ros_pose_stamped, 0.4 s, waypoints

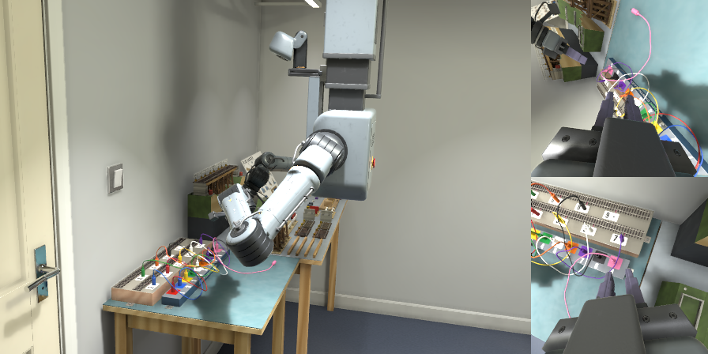R 472 -250 156, 49 28 -83, 50 -87 0, 22. L 363 27 201, 34 -68 -65, -17 63 -76, 22. Base. Camera -160 1652 735, 24 -95 -20, -97 -25 3
right_pose: {position: {x: 0.4719, y: -0.2505, z: 0.1558}, orientation: {x: -0.924, y: -0.246, z: -0.282, w: 0.074}}
right_gripper: {position: 0.0224}
left_pose: {position: {x: 0.3634, y: 0.0269, z: 0.2007}, orientation: {x: -0.149, y: 0.895, z: -0.401, w: 0.126}}
left_gripper: {position: 0.0224}
base: {forward: 0.0000, left: 0.0000, turn_left: 0.000}

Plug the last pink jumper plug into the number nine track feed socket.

right_pose: {position: {x: 0.4715, y: -0.3209, z: 0.1948}, orientation: {x: -0.909, y: -0.246, z: -0.325, w: 0.088}}
left_pose: {position: {x: 0.3249, y: -0.0480, z: 0.1869}, orientation: {x: 0.203, y: 0.870, z: -0.394, w: 0.215}}
base: {forward: -0.0001, left: 0.0002, turn_left: 0.000}
